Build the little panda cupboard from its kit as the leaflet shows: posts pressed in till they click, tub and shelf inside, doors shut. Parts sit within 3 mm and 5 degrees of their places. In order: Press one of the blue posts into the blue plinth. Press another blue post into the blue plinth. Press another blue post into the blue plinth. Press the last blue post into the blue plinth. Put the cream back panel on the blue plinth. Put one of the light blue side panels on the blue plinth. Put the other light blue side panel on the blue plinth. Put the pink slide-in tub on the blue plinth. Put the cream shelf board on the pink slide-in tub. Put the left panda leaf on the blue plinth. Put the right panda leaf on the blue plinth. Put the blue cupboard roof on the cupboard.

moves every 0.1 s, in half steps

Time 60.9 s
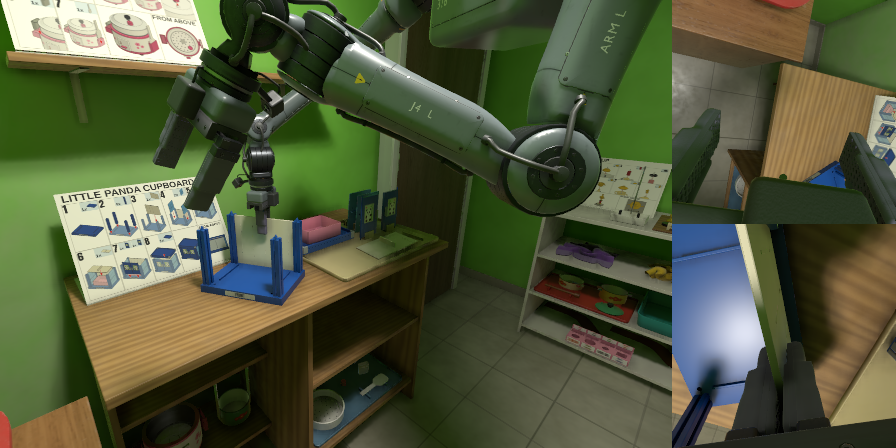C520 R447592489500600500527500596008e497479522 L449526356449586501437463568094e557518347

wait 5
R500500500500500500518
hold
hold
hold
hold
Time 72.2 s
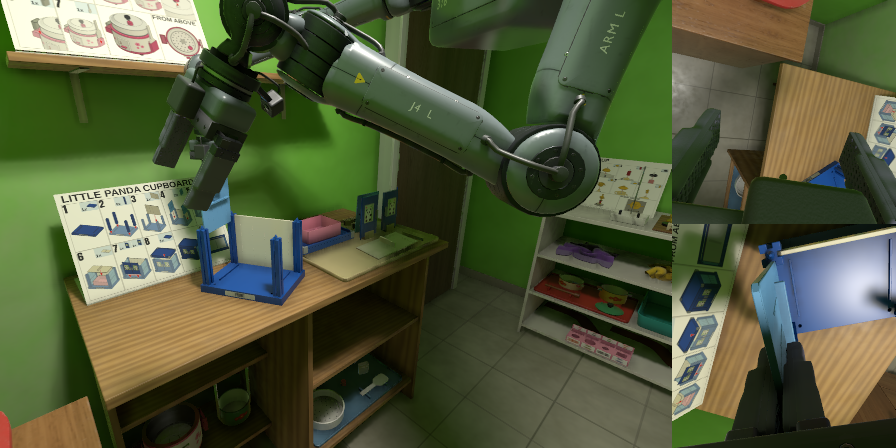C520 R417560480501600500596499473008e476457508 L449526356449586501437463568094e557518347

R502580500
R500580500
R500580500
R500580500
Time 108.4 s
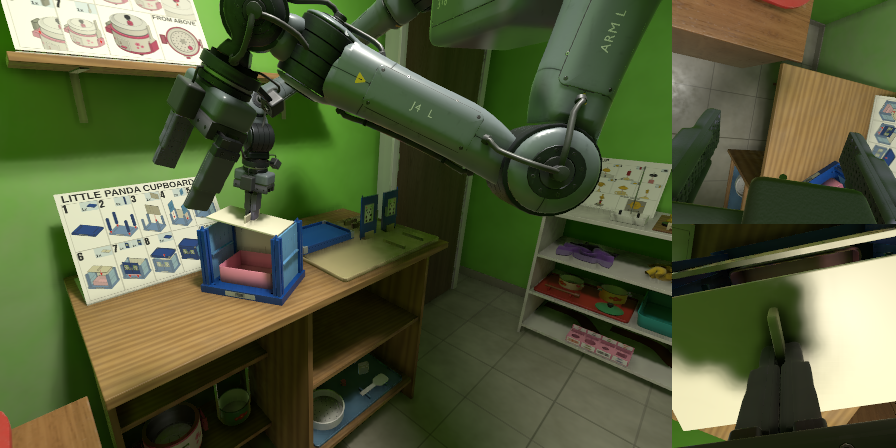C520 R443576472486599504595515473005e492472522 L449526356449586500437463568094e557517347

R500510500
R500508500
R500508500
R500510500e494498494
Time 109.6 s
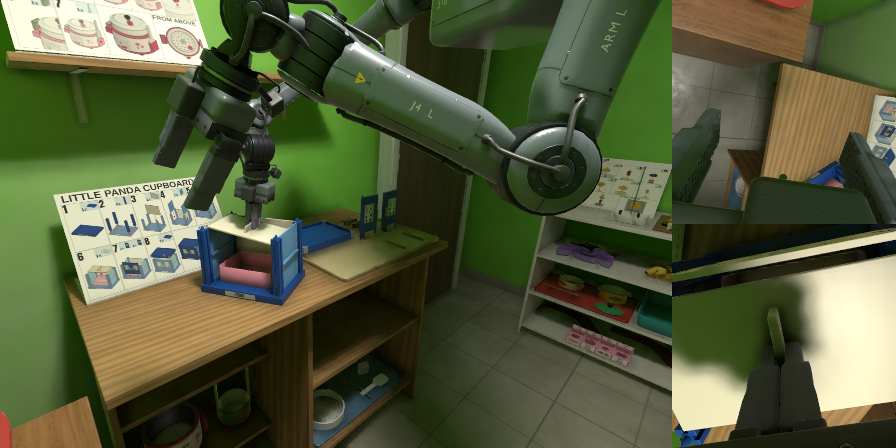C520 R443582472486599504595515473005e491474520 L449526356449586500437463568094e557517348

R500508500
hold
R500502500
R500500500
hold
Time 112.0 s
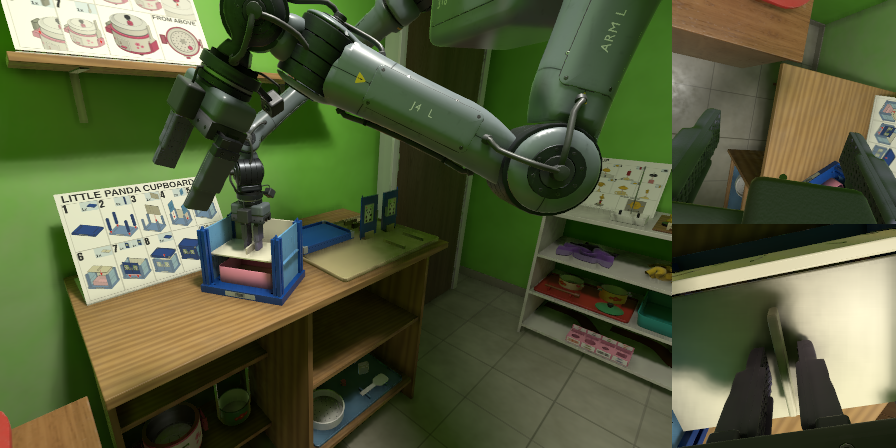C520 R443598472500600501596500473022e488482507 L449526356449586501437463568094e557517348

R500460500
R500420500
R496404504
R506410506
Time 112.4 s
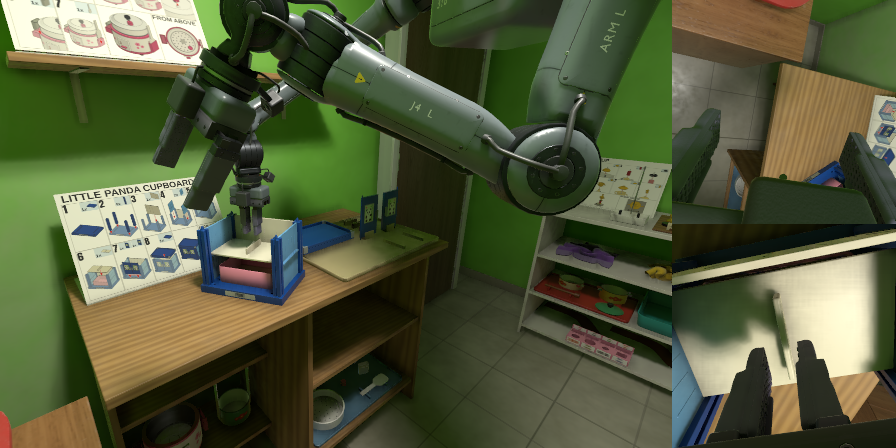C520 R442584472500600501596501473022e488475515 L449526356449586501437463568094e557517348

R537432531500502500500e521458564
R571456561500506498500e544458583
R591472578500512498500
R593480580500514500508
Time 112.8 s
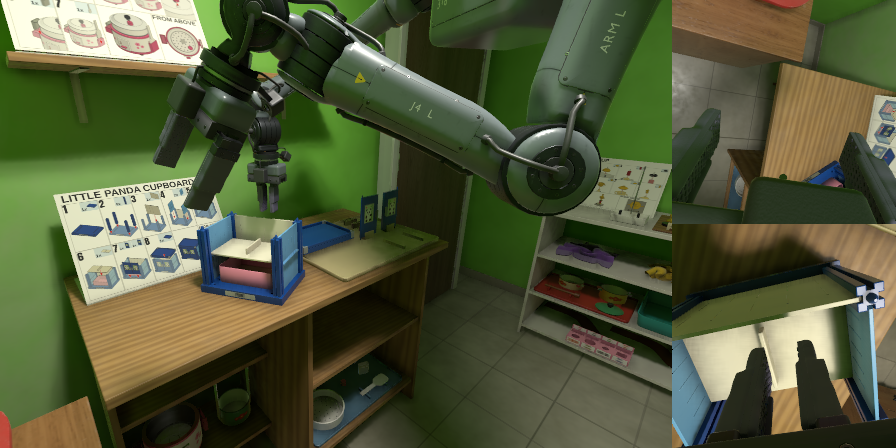C520 R453573481500600501595501470022e498466532 L449526356449586501437463568094e557517348

R595488580500516500500
R595490580498516498500
R595490580498516498500
R593490580500518500500
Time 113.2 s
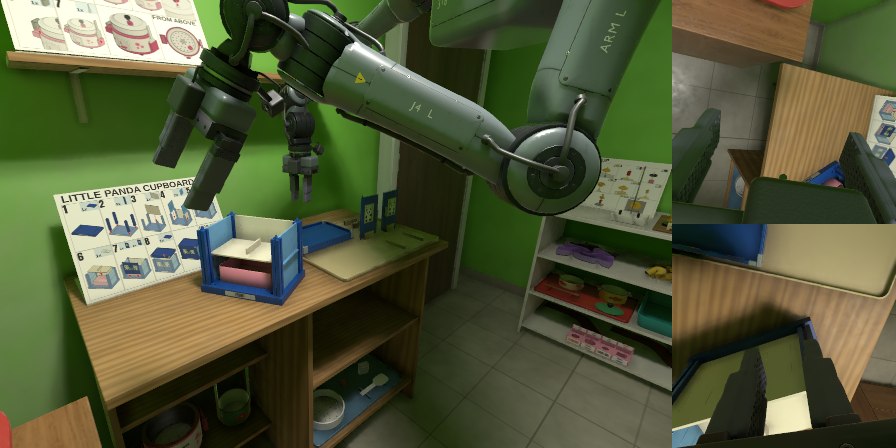C520 R477569502500600500590500457030e514455547 L449526356449586501437463568094e557517348

R593492580500518500500
R593492582498518500500
R593492582498518500500
R595492580500518500500
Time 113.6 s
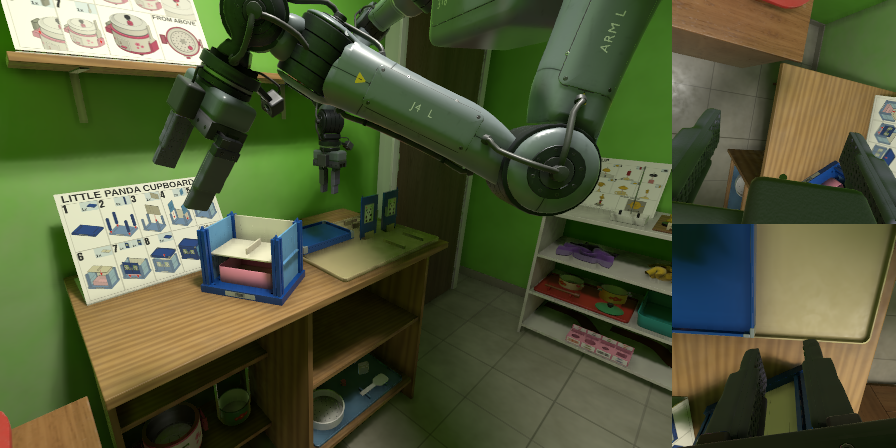C520 R498568520500600500583500444030e529439555 L449526356449586501437463568094e557517348

R595494578500518500500
R593496582500518500500e544440507
R593496582500516500500
R593498580498516500500
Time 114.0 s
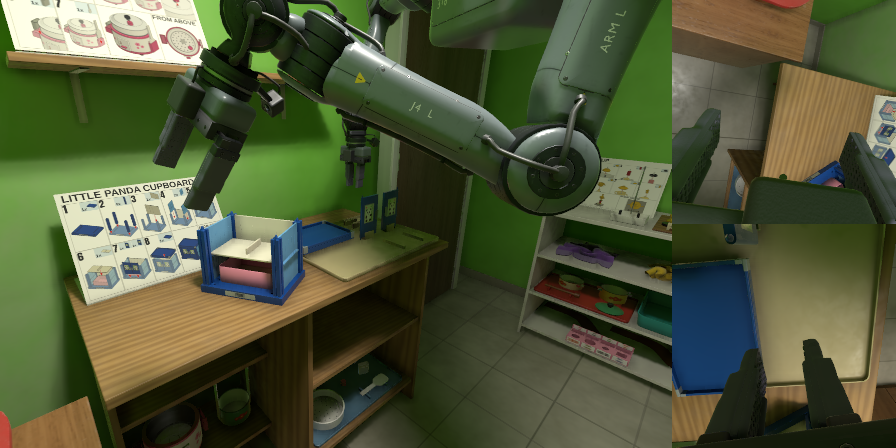C520 R519566538500600500575501433030e538426556 L449526356449586501437463568094e557517348

R595502580500516500500
R591506578500512500500
R571522559500506500500
R547534541500502500500
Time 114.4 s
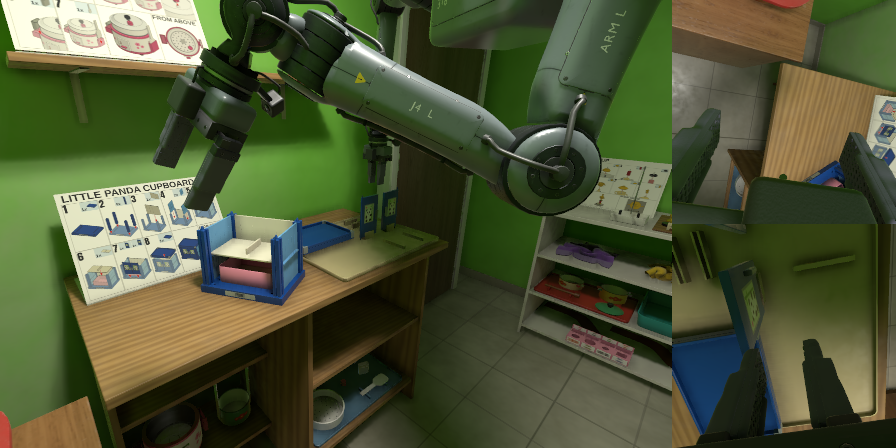C520 R536568553500600500568500427030e540423556 L449526356449586501437463568094e557517348

R522524518
R506508506
hold
R500500500
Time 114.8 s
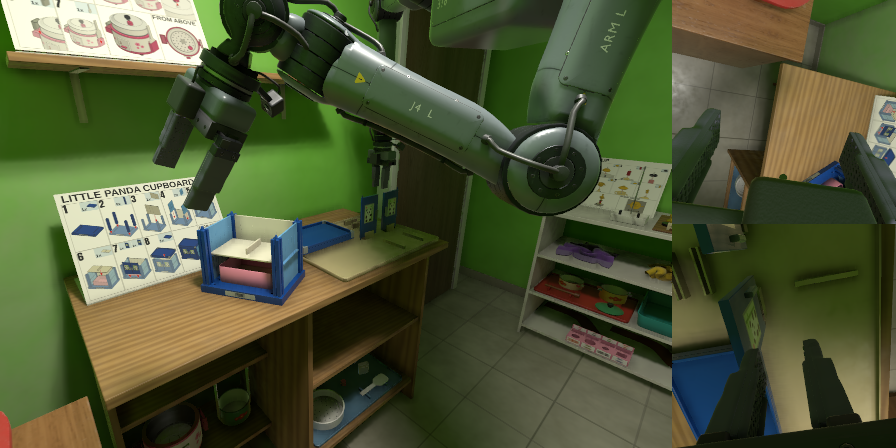C520 R541572556500600500568500427030e538426556 L449526356449586501437463568094e557517347

R496500504
R480508522
R461520537500502500500
R463536533
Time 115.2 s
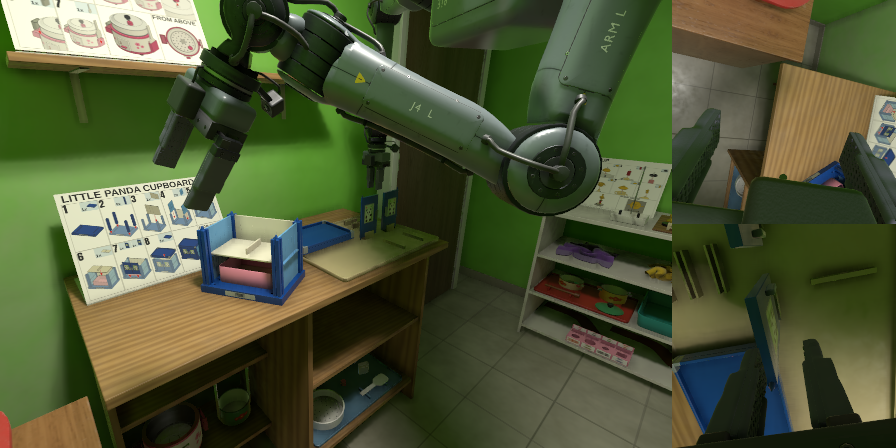C520 R535575562500600500567500426030e537429556 L449526356449586501437463568094e557517347

R474548524
R488554512
R496556504
R500556500
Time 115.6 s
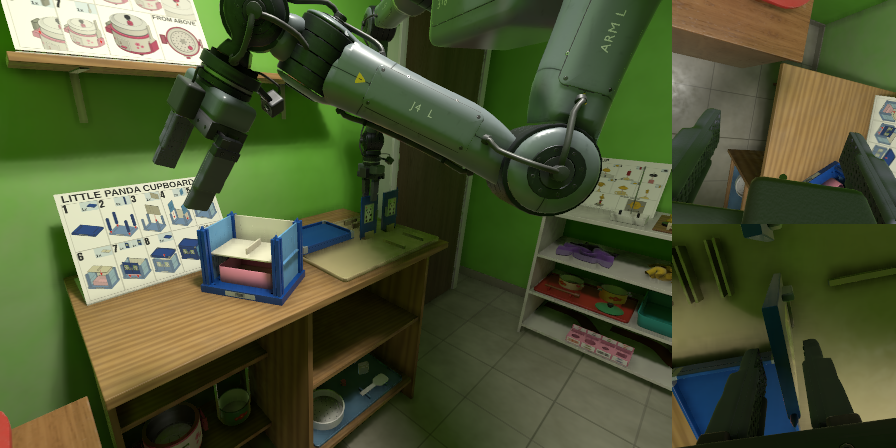C520 R533586564500600500568500426030e533441556 L449526356449586500437463568094e557517347

R500552500
R500532500
hold
hold
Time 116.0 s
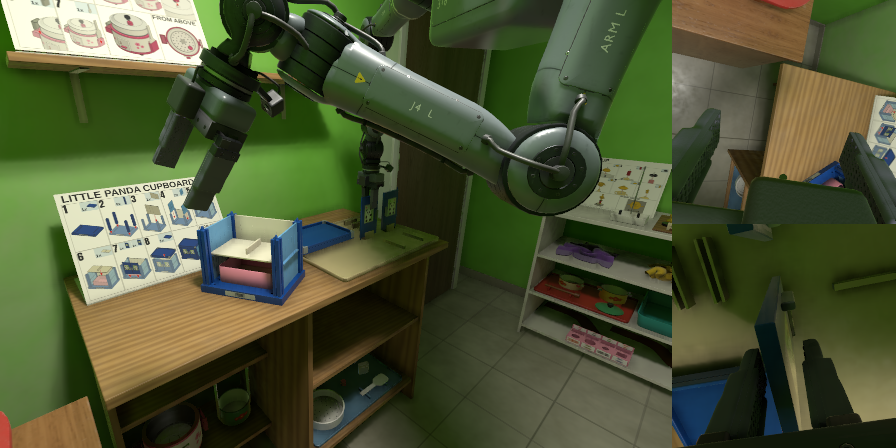C520 R533593564500600500567500426030e531448554 L449526356449586500437463568094e557517347

R500500500500500498470
hold
hold
hold
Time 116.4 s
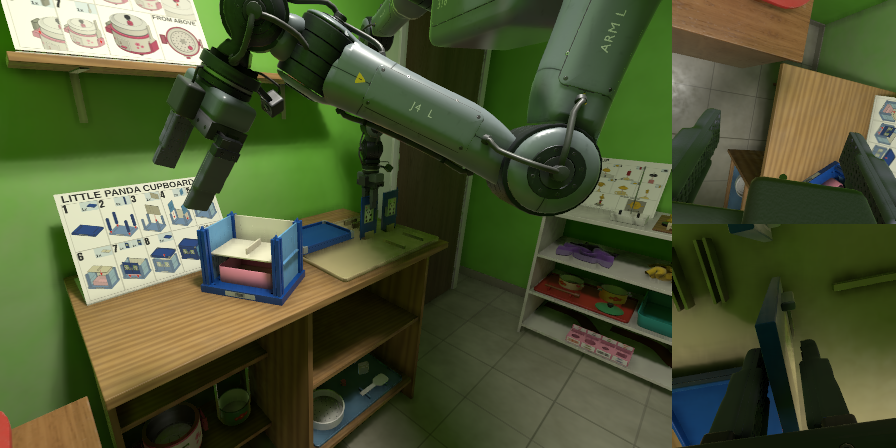C520 R533593564501600500567499426020e531448554 L449526356449586501437463568094e557517347

hold
hold
hold
hold
R502472500
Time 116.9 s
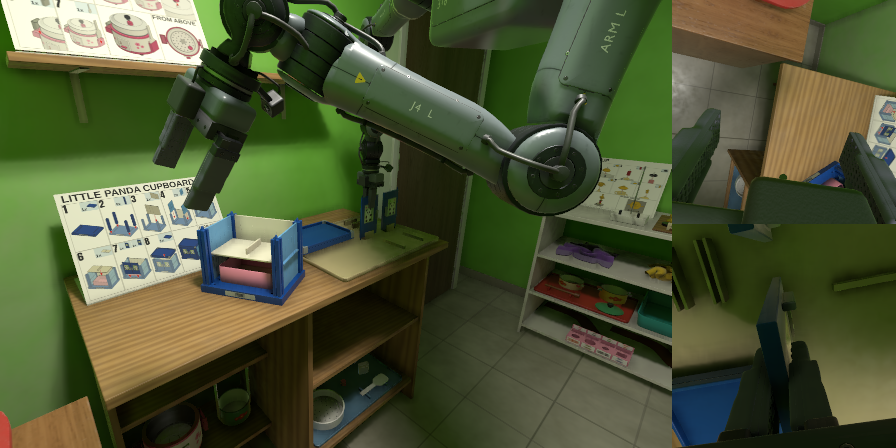C520 R533593564501600500568499426014e531448554 L449526356449586500437463568094e557517347

R500448492
R499454458500502500500
R496476414500504500500
R492488390500508500500
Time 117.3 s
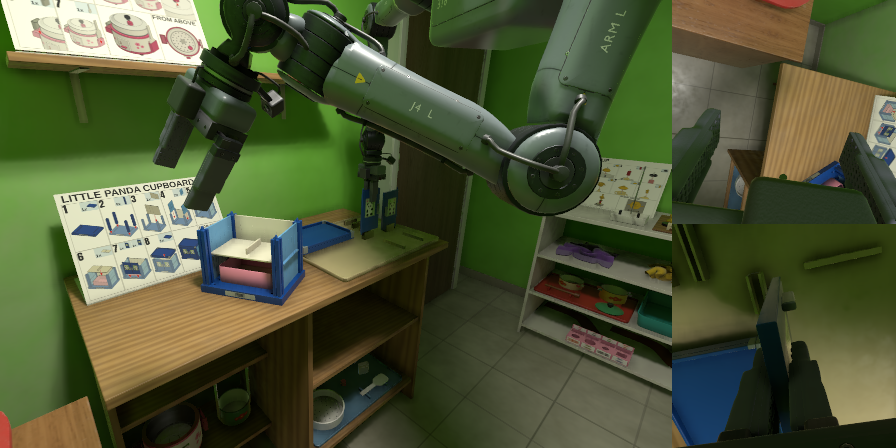C520 R532584551501600500566500425014e533439556 L449526356449586500437463568094e557517347

R486492386500512500500
R480496386500514500500
R476498386498514500500
R472498385498516500500
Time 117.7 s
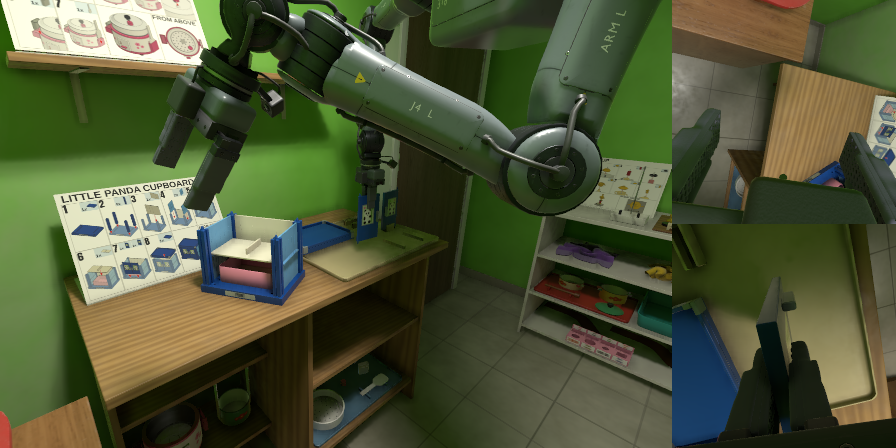C520 R528583525500600500557500418014e531442555 L449526356449586500437463568094e557517347

R468496387500518500500
R464496385500518500500
R462498389500516500500e458554477
R456498391500518500500
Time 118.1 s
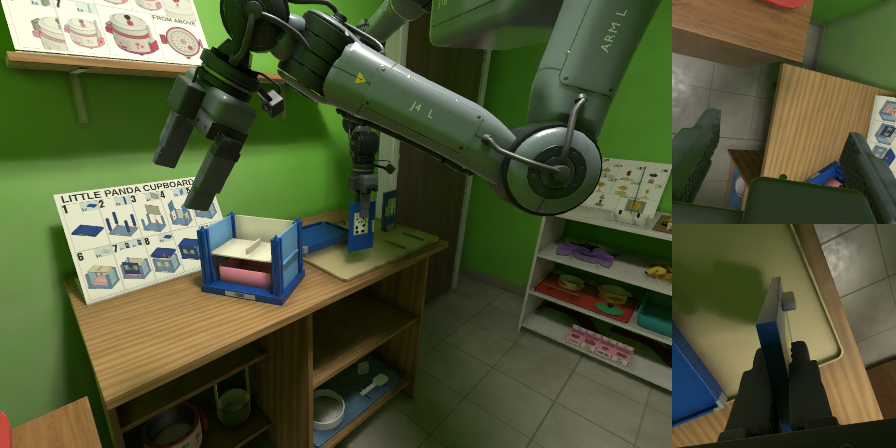C520 R519582500500600500545500411014e525452552 L449526356449586500437463568094e557517347

R450496393500518500500
R452498393500518500500
R448498395500520500500
R442498397500520498500
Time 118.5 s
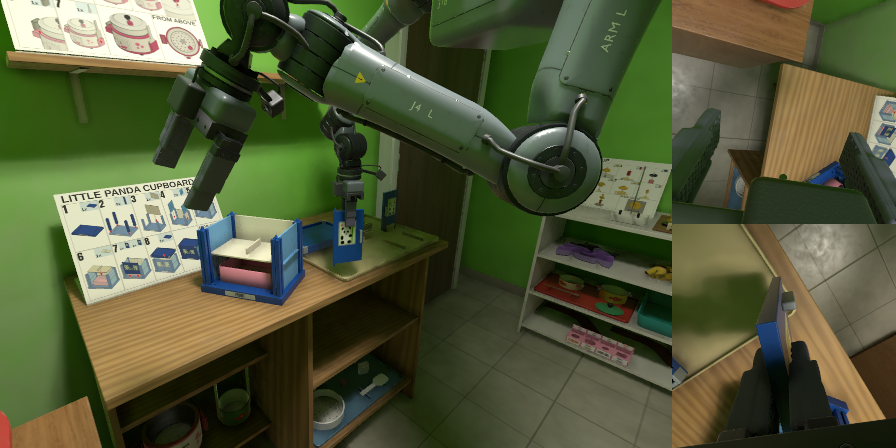C520 R507582476500600500532500405014e513467542 L449526356449586500437463568094e557517347

R438498401500520500500
R434498403500520500500e435548423
R432498407500520500500
R424498409500520500500
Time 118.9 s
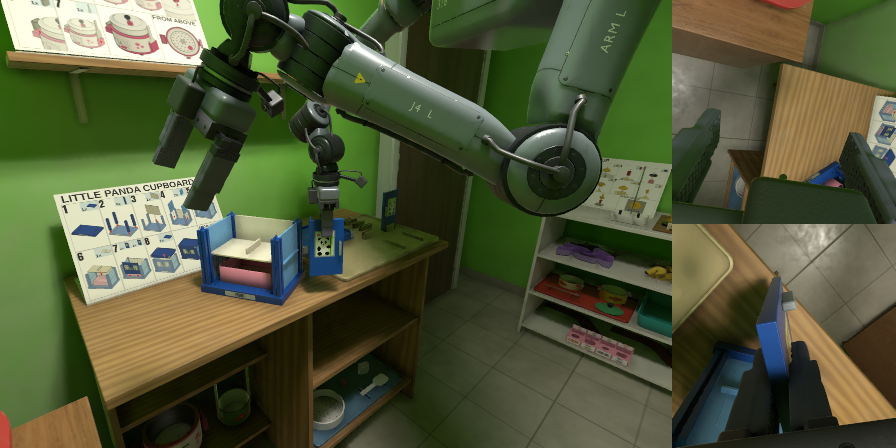C520 R492581455500600500517500401014e499478525 L449526356449586500437463568094e557518347

R424498413500520500500
R420498417500518500500
R413498420500518500500e456512411
R407498426500518500500e458504413
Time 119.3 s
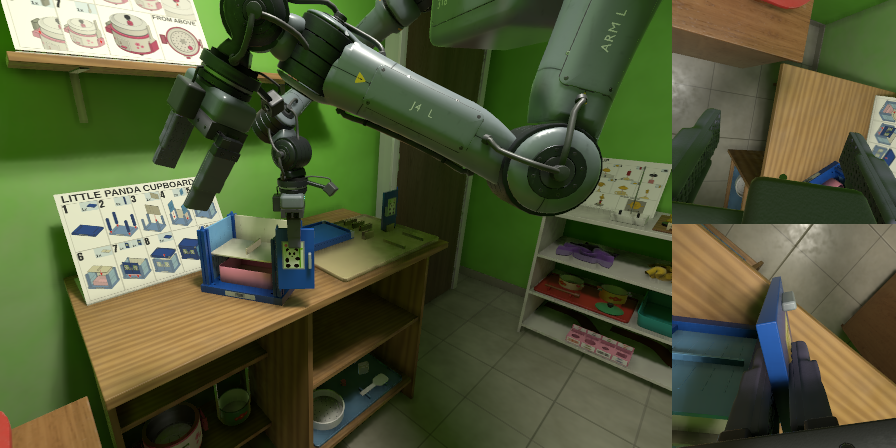C520 R473581436501600500502500400014e489483506 L449526356449586500437463568094e557517347

R403498434500518500500e464502415
R401500442500518502500e470498417
R395500452500518502500e470490415
R389500466500516500500
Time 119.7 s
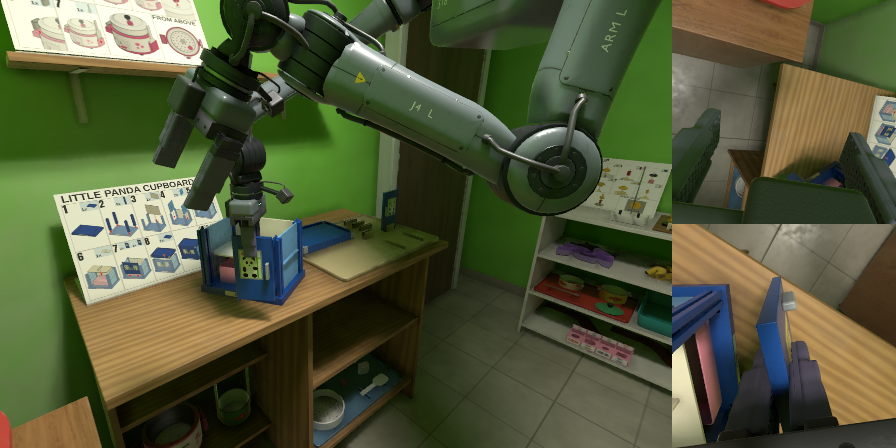C520 R450581424501600500488500401014e481482486 L449526356449586500437463568094e557517347

R384502484500516502500
R388504514500516502500
R399506544500516502500
R423508577502514502500
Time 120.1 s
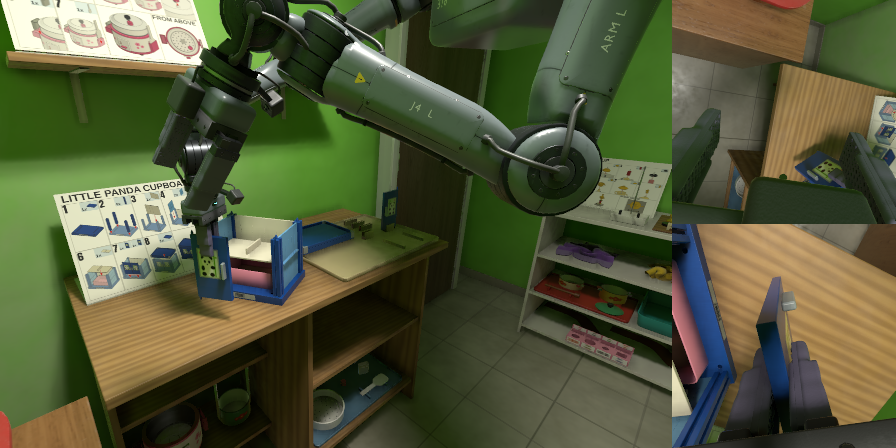C520 R427582430501600500476500403014e477478471 L449526356449586500437463568094e557517347

R452512595502510500500
R482518590
R501518570
R505512536500500502500
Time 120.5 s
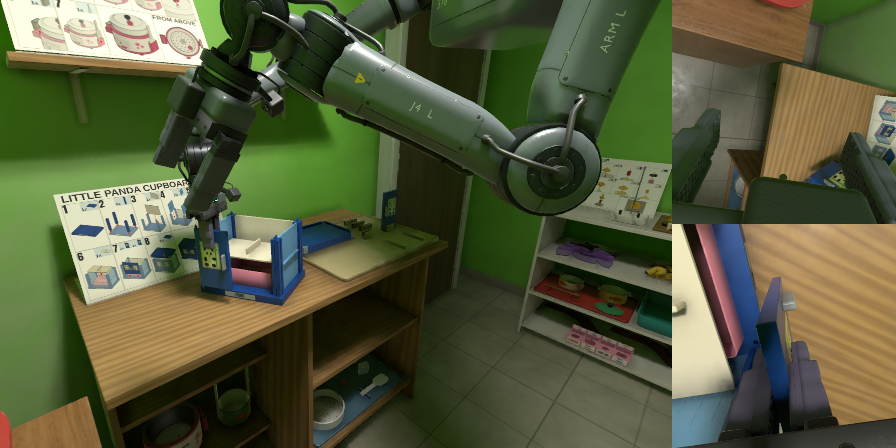C520 R424586447501600501473501404014e477478478 L449526356449586501437463568094e557517348

R502504510
hold
hold
hold
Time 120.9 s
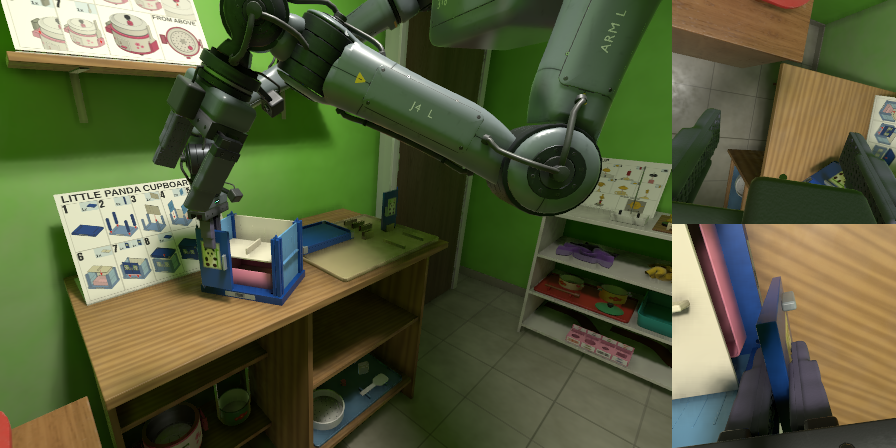C520 R424586447500600500473500404014e478479480 L449526356449586501437463568094e557517347

R504502520
R507504538500500498500
R509506548
R509506542498500498500e505494538
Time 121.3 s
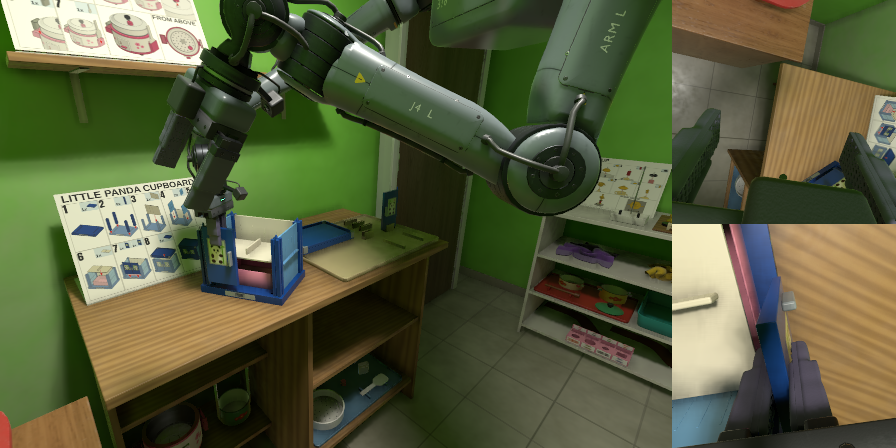C520 R425587455501600500473500404014e479479486 L449526356449586501437463568094e557517348

R507506528
R504506516
R502512506
R500518502
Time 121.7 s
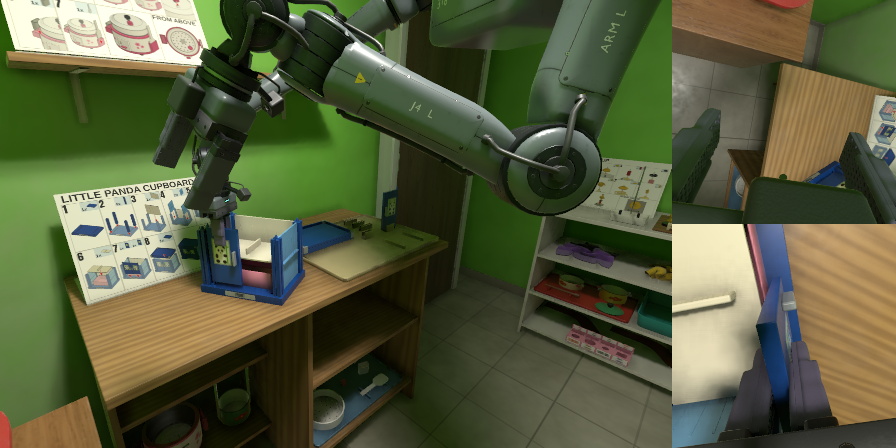C520 R426589459502600500473500404014e479479488 L449526356449586501437463568094e557517347

R500518500
R500518500
hold
R500506500
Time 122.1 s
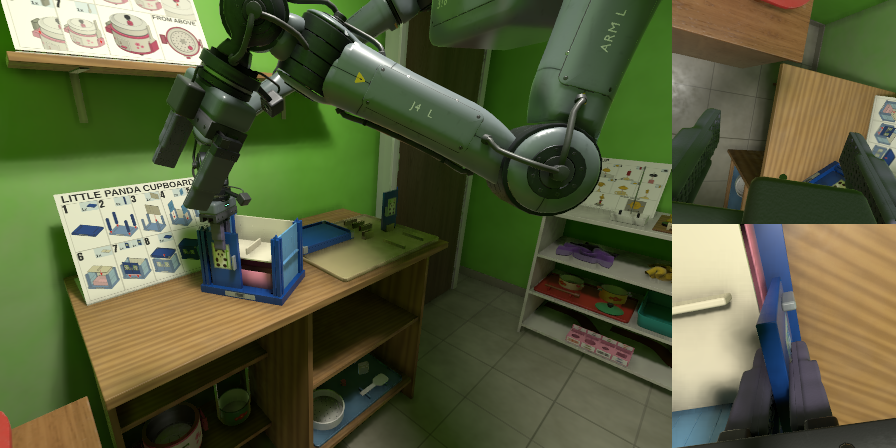C520 R426592458502600500473500404014e479480485 L449526356449586500437463568094e557517347

hold
hold
R500500500
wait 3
R500500500500500500516
hold
hold
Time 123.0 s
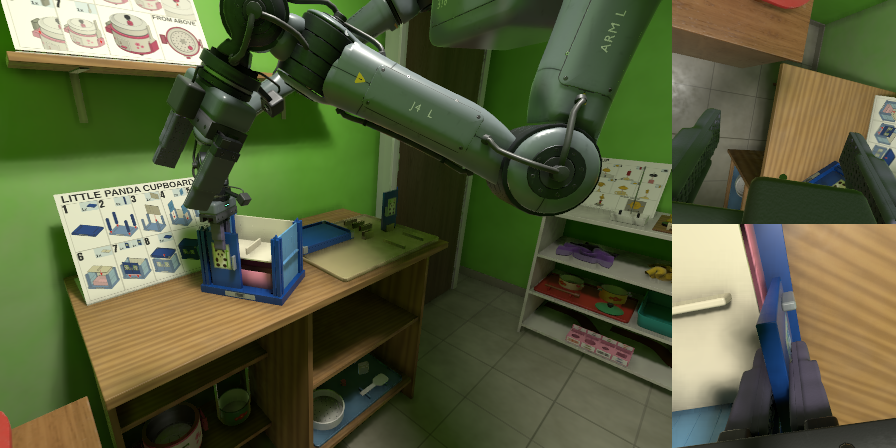C520 R426592458502600500473500404014e479480485 L449526356449586501437463568094e557517347

hold
hold
hold
hold
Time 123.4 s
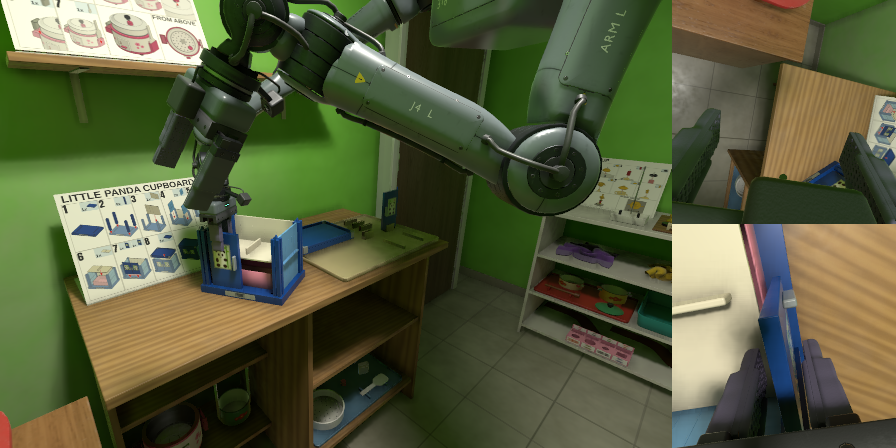C520 R426592458502600500473500404030e479480485 L449526356449586500437463568094e557517347

hold
hold
hold
hold
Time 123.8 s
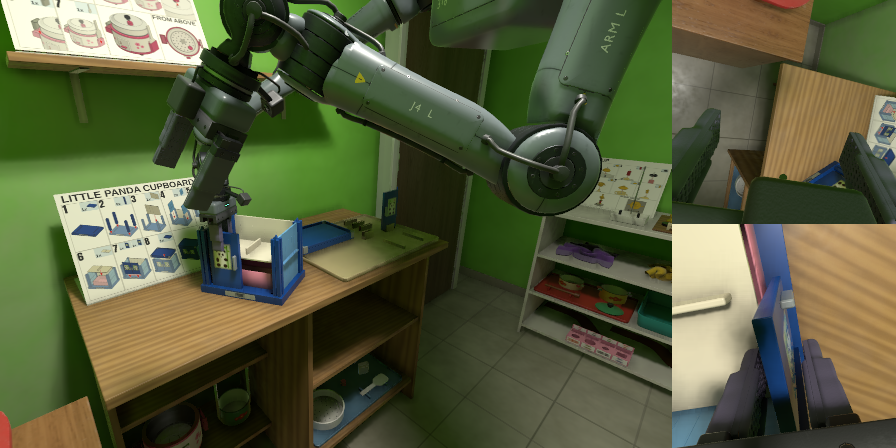C520 R426592458502600500473500404030e479480485 L449526356449586500437463568094e557517347

hold
hold
hold
hold
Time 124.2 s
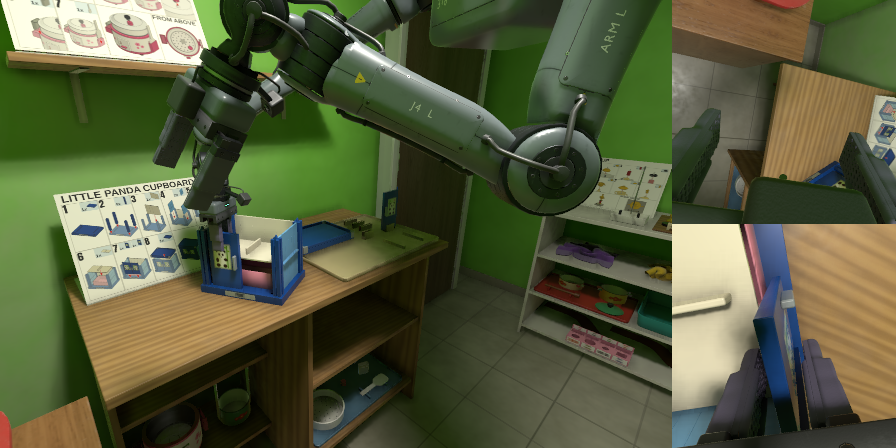C520 R426592458502600500473500404030e479480485 L449526356449586501437463568094e557517347

hold
R500460500
R504422502
R522420510
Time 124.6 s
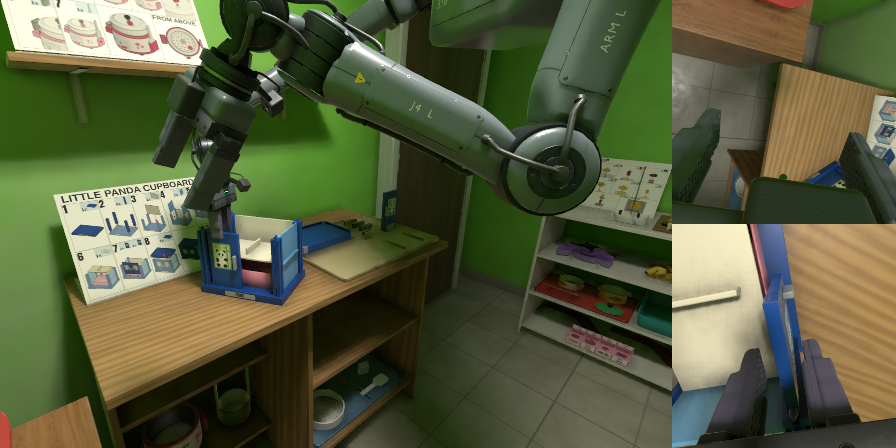C520 R427581459501600500473500404030e479477493 L449526356449586501437463568094e557517348

R554438513
R588460522500494498500
R607478532500486498500e544486595
R617488540500482498500e550482593
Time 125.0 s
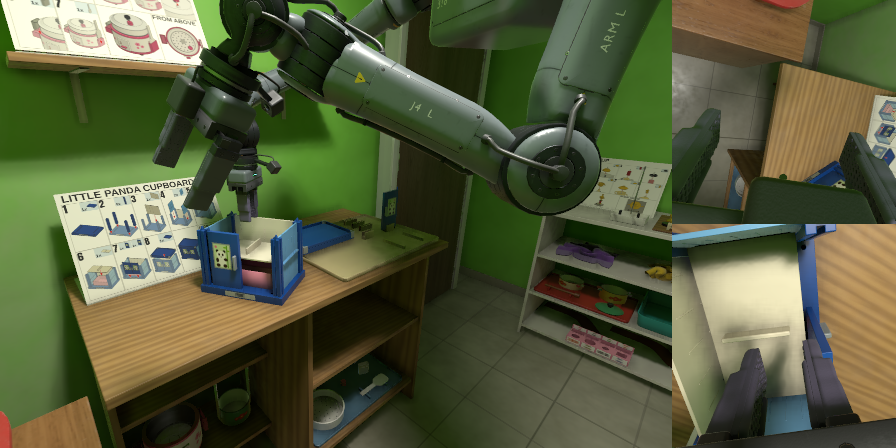C520 R446573464501600500480500402030e486473513 L449526356449586501437463568094e557517348

R615490544500482500500e554482587
R613492552500482500500e557478581
R611492554500480498500
R609492558500480498500
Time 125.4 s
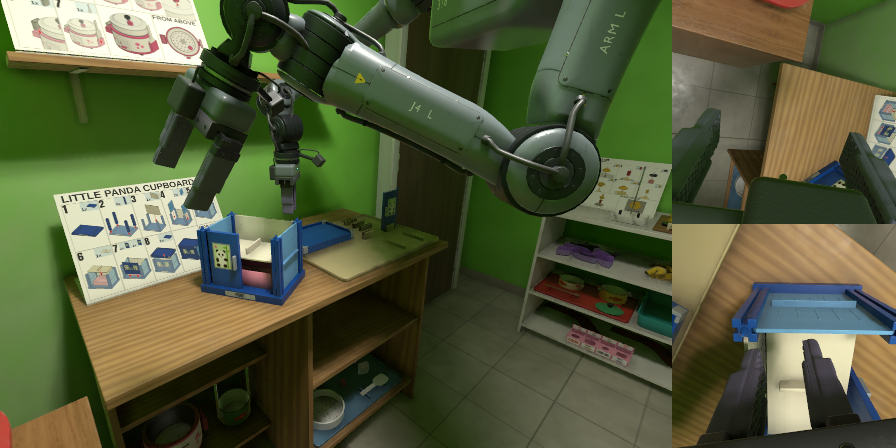C520 R468571474501600501493501400030e499468532 L449526356449586501437463568094e557518348

R607494562500480500500
R603494566500478500500
R601494568498478498500
R599494570498478500500
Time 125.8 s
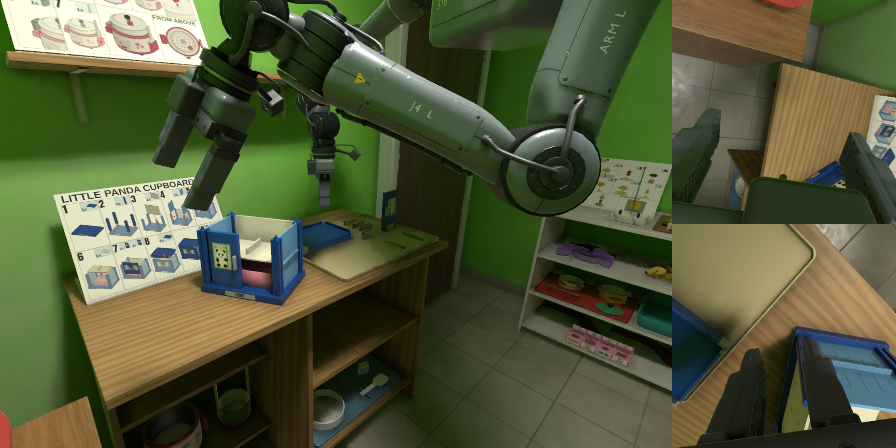C520 R495569490501600500511500401030e514458546 L449526356449586501437463568094e557518348

R597494572500476500500
R595494576500476500500
R591494580500478500500
R590494584500478500500
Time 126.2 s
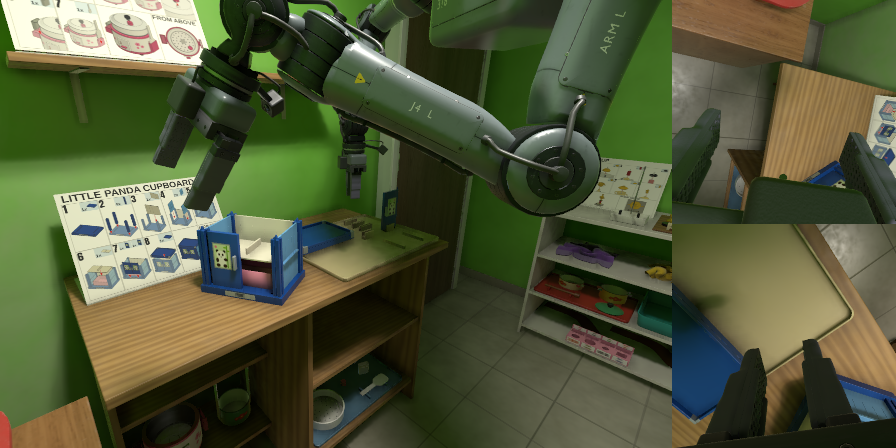C520 R516568508501600501529501404030e528442554 L449526356449586501437463568094e557518348

R586496584498478500500
R584496586498478500500
R580496589500478500500e530446503
R578496591500478502500
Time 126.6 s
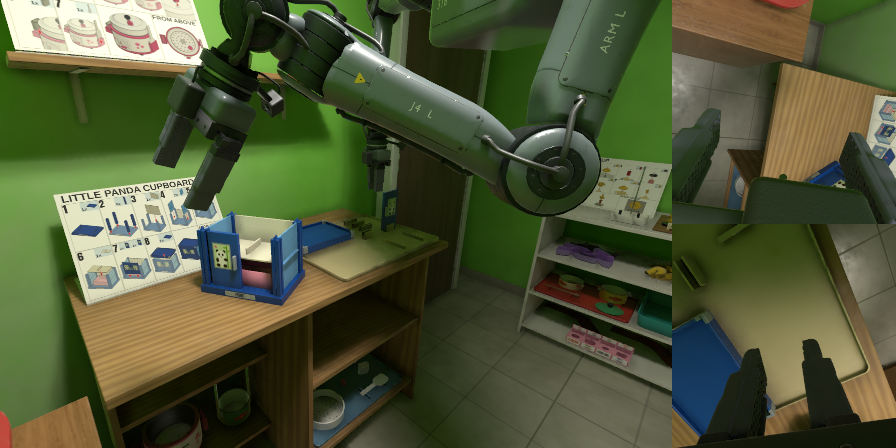C520 R535567527501600501545500411030e536428556 L449526356449586501437463568094e557518348

R574498593500478502500
R574498597500480500500
R568500599500480500500
R564500603500480500500
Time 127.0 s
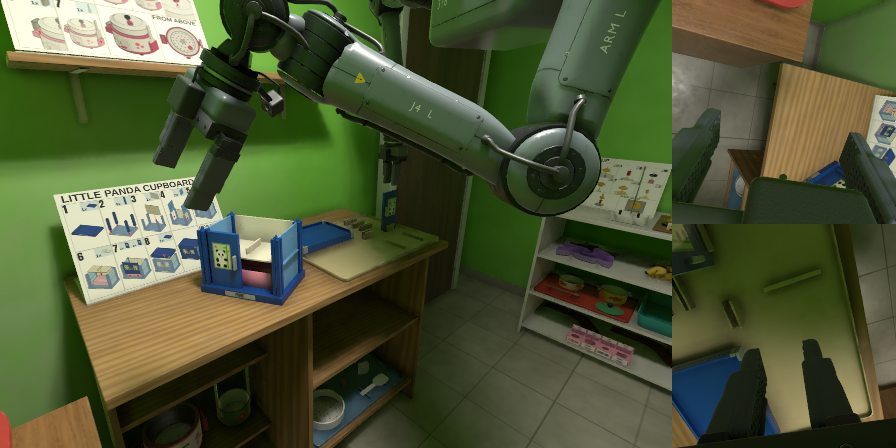C520 R551567549500600501559500419030e538422556 L449526356449586501437463568094e557518348

R562502605500482500500
R558504607500486500500
R550508603500488500500
R534520585
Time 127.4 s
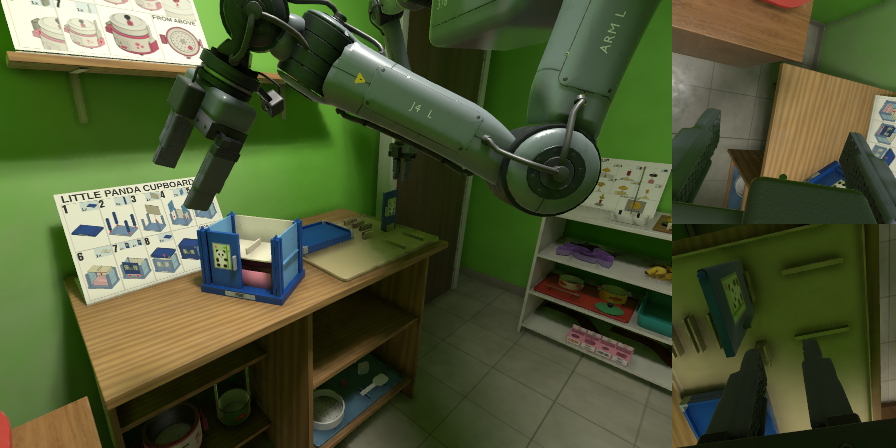C520 R563568573500600500567500426030e537427556 L449526356449586501437463568094e557518347

R519532558500498500500
R507524528
hold
hold
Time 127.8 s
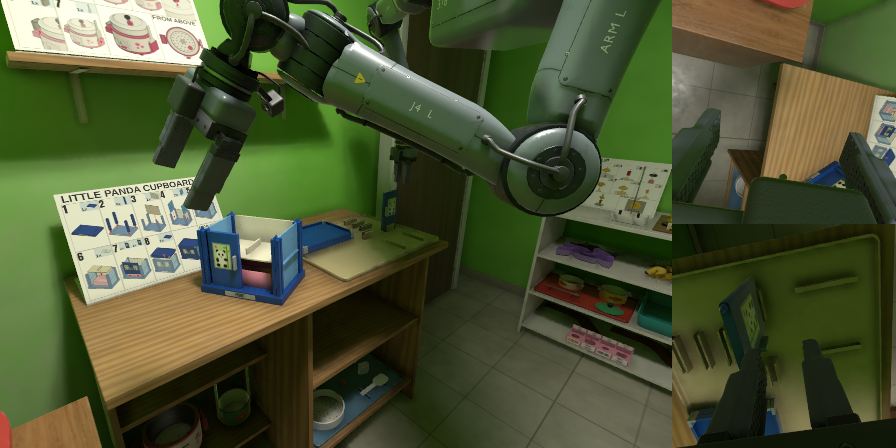C520 R564572578500600500567500426030e536435556 L449526356449586501437463568094e557518347

hold
R480510520
R459522539
R461534535
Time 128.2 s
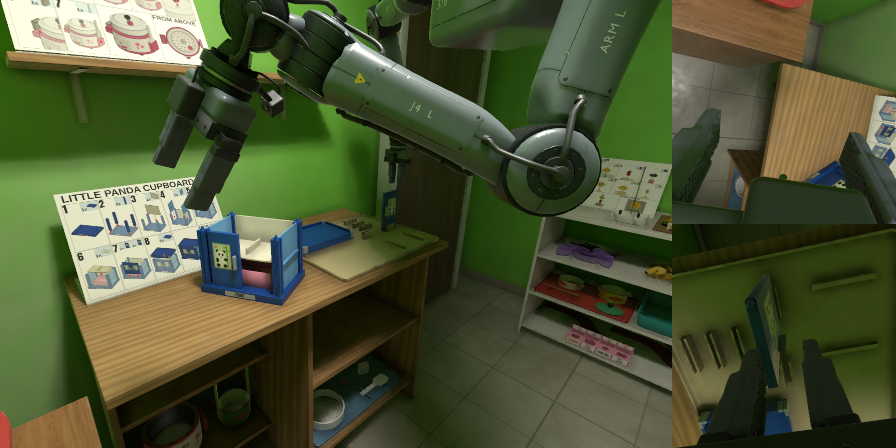C520 R560574583500600500567500426030e536437556 L449526356449586501437463568094e557518347

R474546524500498500500
R486554512
R496556504
R502558500
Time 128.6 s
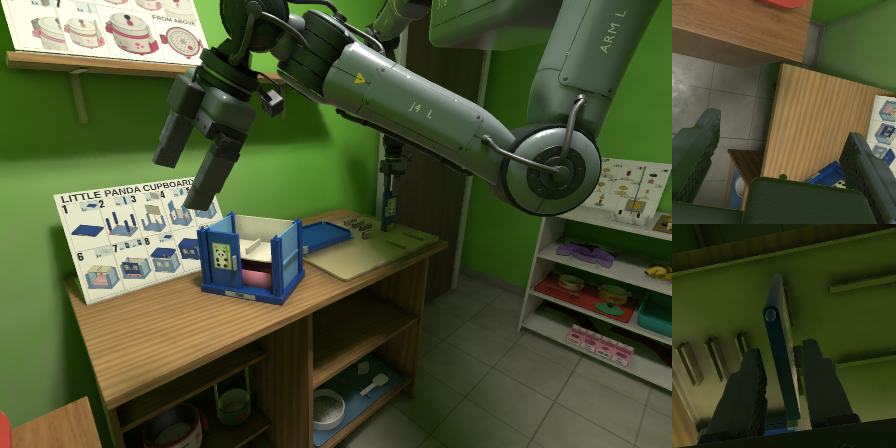C520 R556587586500600500568500427030e535450555 L449526356449586500437463568094e557518347

R500554500
R500532498
hold
hold
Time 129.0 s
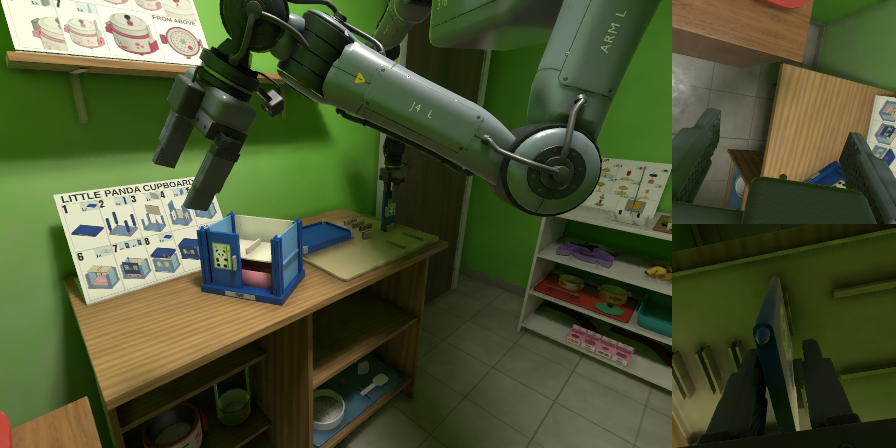C520 R557593586500600500568500427030e535458553 L449526356449586501437463568094e557518347

R500498502502500500470
hold
hold
hold
